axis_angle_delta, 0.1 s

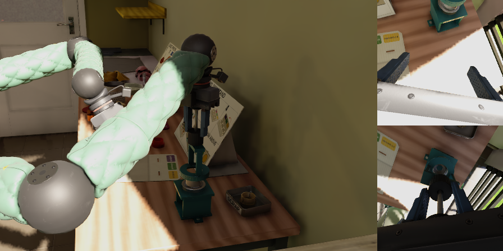R 797 -372 253, 0 0 -100, 48 -88 0, 42. L 641 -242 174, 43 -35 -83, -64 -77 -1, 107. Camera 407 -1232 637, 37 86 -37, 92 -38 3

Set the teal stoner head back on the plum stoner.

right position: -0.1 0.0 -1.0; rotation: 0.16 -0.28 0.95 0.9; gripper: 3.2
left position: 0.0 0.0 0.0
